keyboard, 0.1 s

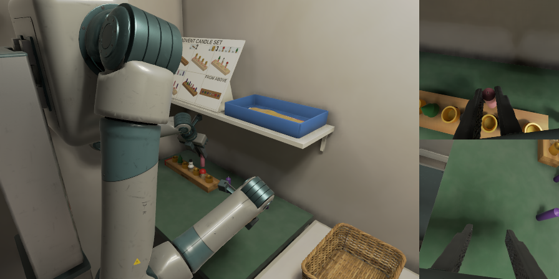R 64 609 649, -18 87 47, 72 -21 66, 59. L -38 585 1127, 29 82 50, 87 -1 -49, 21. Base. Camera 705, 0 41 91, 100 0 0

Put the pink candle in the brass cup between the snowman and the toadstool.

L> a7 f2 s7 x6
